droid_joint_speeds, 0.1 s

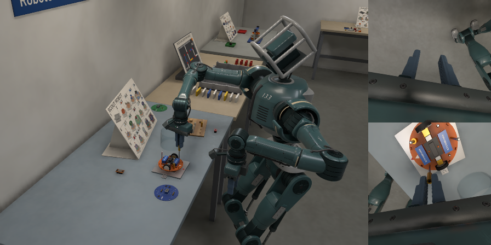R joints 99 14 -104 84 -80 79 23, 483 -22 968, 0 0 -100, 70 -71 0, 10. L joints 118 83 -112 118 -84 94 -2, 358 379 1022, -1 0 -100, -60 -80 1, 37. Torso joints 414. Base. Camera 744 1304 1819, -18 -86 -48, -98 19 4

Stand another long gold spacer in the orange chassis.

[-0.02, 0.00, -0.01, 0.01, -0.02, -0.02, 0.01, 1.00, 0.01, 0.01, 0.00, 0.01, 0.00, 0.01, 0.00, 0.66, 0.000, 0.000, 0.000, 0.00]
